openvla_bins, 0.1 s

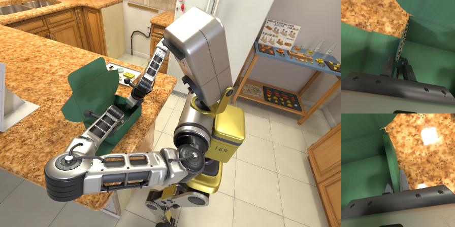R -235 -37 932, -54 46 71, 39 -61 69, 9. L -328 102 778, -55 45 70, 38 -61 69, 25. Base. Camera 677, 13 -71 -69

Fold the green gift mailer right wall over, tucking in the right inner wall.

128 128 128 128 128 128 19 128 128 128 128 128 128 57 128 128 128
